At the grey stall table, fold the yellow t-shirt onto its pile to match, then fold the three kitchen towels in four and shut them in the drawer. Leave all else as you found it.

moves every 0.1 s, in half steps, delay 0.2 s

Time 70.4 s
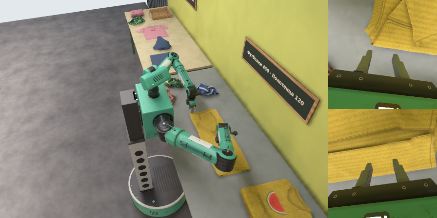C543 R583857520505600501523500403047e564771432 L537860625499600500523500403047e500776706

R450494588e550494589 L559496512e529492486
R448494590500500502500e547500595 L563496512500500502500
R448494588e541502595 L563496512500500502500
R448496588500500504500 L561496510500500502500
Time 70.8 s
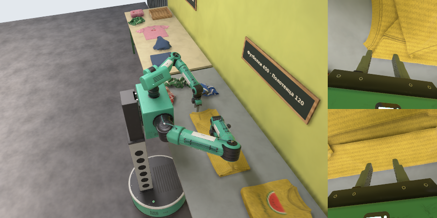C543 R574856538504600500523499403047e574771447 L550859628497600499523500403047e504775703

R450494588 L561496512500500502500
R448496590 L561496512498500504500
R450494590500498502500e521506603 L561496512
R452498589e513508609 L561498512500500502500
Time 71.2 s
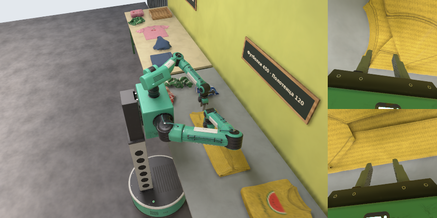C543 R563856556502600500523500403047e582772468 L563859630495600499523500403047e510774700

R454500591500500502500e509510604 L561500510500500502500
R456506591e503520602 L561508510
R462506593e497514602 L559514510500500502500
R464512593 L553528510
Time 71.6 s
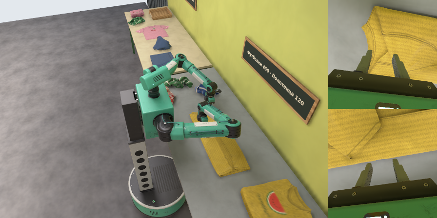C543 R554856576500600500523500403047e585774490 L576859632492600498523500403047e516775696

R466512595 L551532509
R466514595 L543534507500500500500
R468514594 L534532506
R470522590e470522592 L524526504500498500500
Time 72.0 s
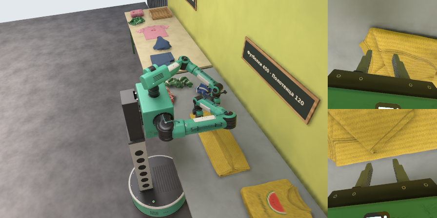C543 R547858596500600499523499403047e584778512 L587866634491600498523500403047e522778690

R470530586 L518520501
R475536576 L510508499500500500500
R480538561
R487536545 L498498498
